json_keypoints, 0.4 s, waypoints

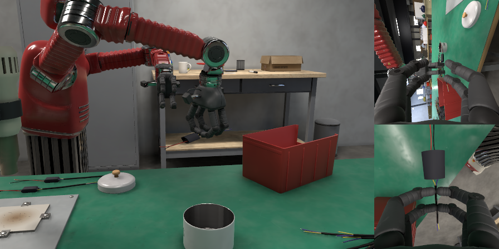R 541 -497 123, -4 14 -99, -57 81 14, 1, tips 18 -9 130, 18 7 130, -18 8 130, -18 -8 130. L 450 -328 212, -1 -97 -23, 0 23 -97, 32, tips 18 24 146, 18 -24 146, -18 -24 146, -18 24 146. Camera 373 -1351 366, 13 96 -23, 99 -13 0
{"right": {"points": [545.9, -512.9, 241.8, 546.4, -504.9, 121.7, 534.8, -488.2, 124.5], "thumb": [18.4, -9.1, 129.7], "index": [18.4, 7.5, 129.6], "middle": [-18.4, 7.6, 129.6], "ring": [-18.4, -7.9, 129.6]}, "left": {"points": [450.9, -211.2, 238.9, 450.1, -322.2, 186.5, 450.2, -334.0, 236.6], "thumb": [18.4, 23.7, 146.4], "index": [18.4, -23.8, 146.3], "middle": [-18.4, -23.8, 146.3], "ring": [-18.4, 23.9, 146.3]}}

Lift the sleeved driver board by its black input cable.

{"right": {"points": [543.2, -477.3, 268.1, 541.9, -462.9, 148.5, 538.9, -442.7, 152.8], "thumb": [18.4, -7.9, 128.8], "index": [18.4, 4.3, 127.9], "middle": [-18.4, 3.7, 127.7], "ring": [-18.4, -3.6, 127.6]}, "left": {"points": [452.7, -239.3, 219.5, 452.0, -350.2, 166.5, 452.1, -362.2, 217.6], "thumb": [18.4, 24.3, 146.5], "index": [18.4, -24.1, 146.4], "middle": [-18.4, -24.1, 146.4], "ring": [-18.4, 24.2, 146.4]}}
